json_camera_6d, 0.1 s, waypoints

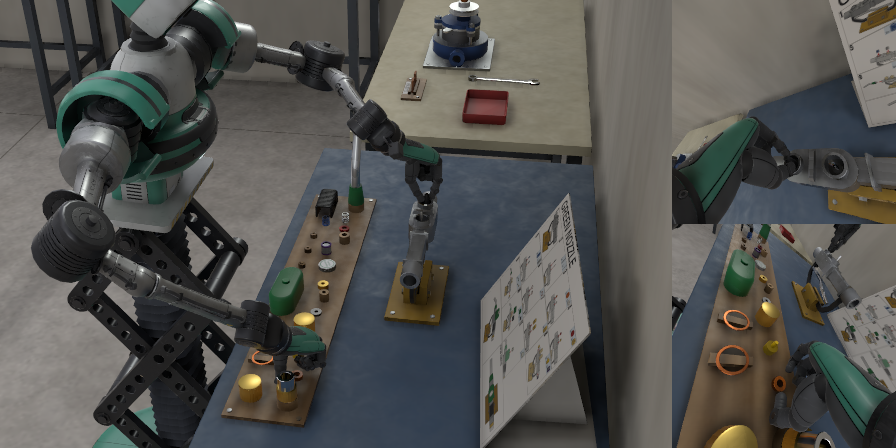R -69 276 1743, 6 84 55, 66 -44 61, 20, tips 16 23 106, 17 71 107, 7 44 74, -10 40 66, -22 39 60. L 185 -61 1968, 11 83 54, -94 26 -21, 1, tips 16 -36 124, 17 -59 126, 7 -45 63, -10 -42 56, -22 -42 51. Base. Camera 1969, -3 -85 -53
{"right": {"position": [-0.069, 0.276, 1.743], "rotation": [-0.746, -0.328, 0.579, 0.663, -0.440, 0.605], "gripper": 0.020, "thumb": [0.016, 0.023, 0.106], "index": [0.017, 0.071, 0.107], "middle": [0.007, 0.044, 0.074], "ring": [-0.010, 0.040, 0.066], "little": [-0.022, 0.039, 0.060]}, "left": {"position": [0.185, -0.061, 1.968], "rotation": [0.319, 0.483, -0.815, -0.941, 0.265, -0.212], "gripper": 0.001, "thumb": [0.016, -0.036, 0.124], "index": [0.017, -0.059, 0.126], "middle": [0.007, -0.045, 0.063], "ring": [-0.010, -0.042, 0.056], "little": [-0.022, -0.042, 0.051]}, "base": [0.000, 0.000, 0.000]}

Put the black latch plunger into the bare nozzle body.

{"right": {"position": [-0.068, 0.275, 1.742], "rotation": [-0.746, -0.328, 0.579, 0.663, -0.440, 0.605], "gripper": 0.019, "thumb": [0.016, 0.023, 0.106], "index": [0.017, 0.071, 0.108], "middle": [0.007, 0.044, 0.074], "ring": [-0.011, 0.040, 0.066], "little": [-0.021, 0.039, 0.060]}, "left": {"position": [0.185, -0.060, 1.969], "rotation": [0.319, 0.484, -0.815, -0.941, 0.264, -0.212], "gripper": 0.016, "thumb": [0.015, -0.024, 0.124], "index": [0.015, -0.069, 0.124], "middle": [0.007, -0.044, 0.067], "ring": [-0.010, -0.041, 0.060], "little": [-0.022, -0.041, 0.054]}, "base": [0.000, 0.000, -0.001]}
